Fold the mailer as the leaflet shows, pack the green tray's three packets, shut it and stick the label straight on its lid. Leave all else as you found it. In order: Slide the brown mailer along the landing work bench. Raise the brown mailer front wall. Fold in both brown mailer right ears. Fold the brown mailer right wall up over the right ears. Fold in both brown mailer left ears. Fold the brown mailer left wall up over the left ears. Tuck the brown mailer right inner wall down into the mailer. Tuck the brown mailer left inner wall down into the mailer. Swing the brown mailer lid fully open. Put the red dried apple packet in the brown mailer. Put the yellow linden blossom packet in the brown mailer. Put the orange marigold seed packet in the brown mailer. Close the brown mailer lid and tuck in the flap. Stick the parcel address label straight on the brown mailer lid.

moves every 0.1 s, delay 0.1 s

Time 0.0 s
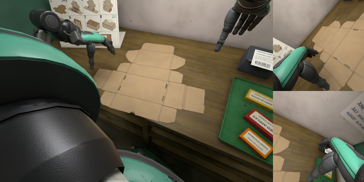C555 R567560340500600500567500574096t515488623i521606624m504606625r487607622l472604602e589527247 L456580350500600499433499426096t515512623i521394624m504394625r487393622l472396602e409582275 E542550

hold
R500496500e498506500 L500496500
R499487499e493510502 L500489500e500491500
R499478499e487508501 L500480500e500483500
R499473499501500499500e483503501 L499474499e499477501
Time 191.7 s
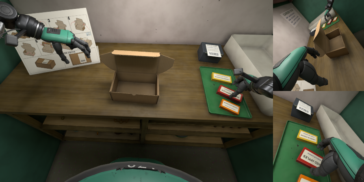C555 R620620338498599513559491580068t515505624i523588625m506588625r490540566l479539559e625546233 L436582354517598505405518475080t515501625i524406626m506406626r490460566l479461559e386556270 E503550

R499517500
R500506500
hold
hold
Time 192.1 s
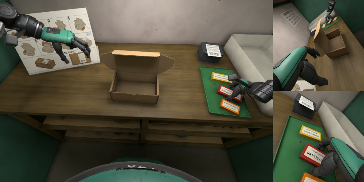C555 R620626337498599513558491581068t515505624i523588625m506588625r490540566l479539559e624550233 L436582354517598505405518475080t515501625i524406626m506406626r490460566l479461559e386556270 E503550

Rt500504500i500497500m500497500
Rt500509500i500492500m500492500
Rt500502500i500499500m500499500
Rt500506500i500498500m500497500r500500499l500500499
R500500500t501510499i500496499m500495499r500500497l501500497
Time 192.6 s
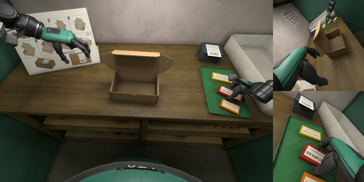C555 R620626337498599513558491581058t515510624i523584625m506584625r490540566l479539559e624550233 L436582354517598505405518475080t515501625i524406626m506406626r490460566l479461559e386556270 E503550

Rt500501500i500498500m500498500r499500500l500500501
Rt500499500l500500501
Rt500504500i500498500m500498500
Rt500509500i500495500m500496500r500500498l500501498
Rt501513499i500494500m500494499r500500497l501500497
Rt501511499l501501497
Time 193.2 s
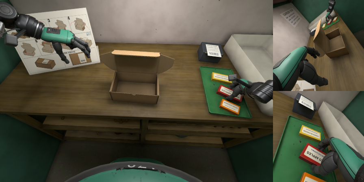C555 R620626337498599513558491581053t515514624i524582625m506582625r490540565l478539559e624550233 L436582354517598505405518475080t515501625i524406626m506406626r490460566l479461559e386556270 E503550

Rt501512499i500493500m500493499r500500497l501501498
Rr500500497l501501498
Rl500500498
Ri499494499r500501497l500500498
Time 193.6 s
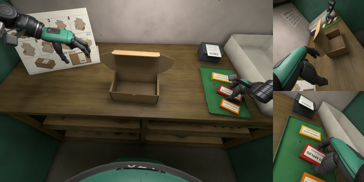C555 R620626337498599513558491581051t515514625i524581626m507581625r490540561l479540555e624550233 L436582354517598505405518475080t515501625i524406626m506406626r490460566l479461559e386556270 E503550

hold
R500499500r500501497l500501498
R500494500
R500488500
R500481500r500501498l500501498
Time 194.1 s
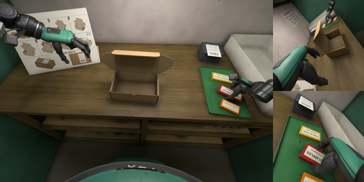C555 R620626337498599512558491581051t515514625i524580625m507580625r490541558l478541552e624549233 L436582354517598505405518475080t515501625i524406626m506406626r490460566l479461559e386556270 E503550

R500477500
R500478500
R500483500
R500491500
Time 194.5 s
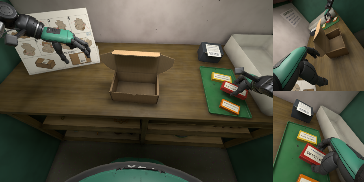C555 R620617337498599513558491581051t515514625i524580625m507580625r490542556l478542551e626544233 L436582354517598505405518475080t515501625i524406626m506406626r490460566l479461559e386556270 E503550

R500496500
hold
hold
R485497500500497500500
R468494499500493500500
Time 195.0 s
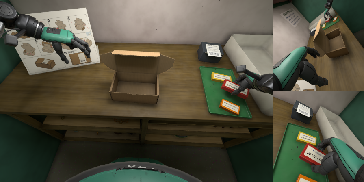C555 R620615337498599513558491581051t515514625i524580625m507580625r490542556l478542550e626542232 L436582354517598505405518475080t515501625i524406626m506406626r490460566l479461559e386556270 E503550

R449490498500490500500
R437487497500488500500
R431486497500486500500
R430487497500485500500
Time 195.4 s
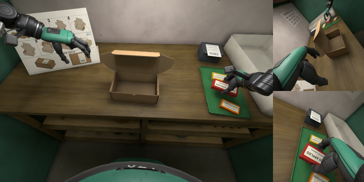C555 R605612337497599512550491586051t515514625i524580625m507580625r490542556l478542550e625545233 L436582354517598505405518475080t515501625i524406626m506406626r490460566l479461559e386556270 E503550

R430486497500486500500
R430487497500486501500e486530518
R430487498500486501500e482530523
R430487498500486500500e477532528
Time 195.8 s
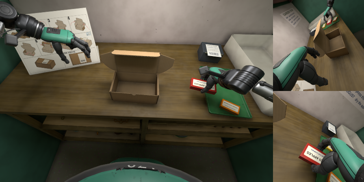C555 R573606335494599511529491595051t515514625i524580625m507580625r490542556l478542550e621556239 L436582354517598505405518475080t515501625i524406626m506406626r490460566l479461559e386556270 E503550

R429489500500488500500e471534533
R429493502500491501500
R429496506500494501500 L500499500
R430499508
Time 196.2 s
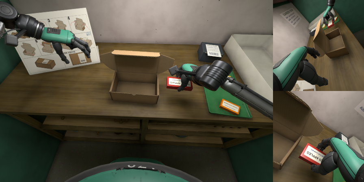C555 R547602335493599510514491599051t515514625i524580625m507580625r490542556l478542550e609570252 L436582354517598505405518475080t515501625i524406626m506406626r490460566l479461559e386556270 E503550

R430501510
R430503510e443516536
R432509511e444510531
R439517512e449507522
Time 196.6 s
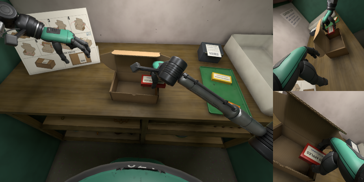C555 R515603339492599509511491599051t515514625i524580625m507580625r490542556l478542550e587580267 L436582354517598505405518475080t515501625i524406626m506406626r490460566l479461559e386556270 E503550

R462533510e468508507
R485547507
R500548504
R503538501
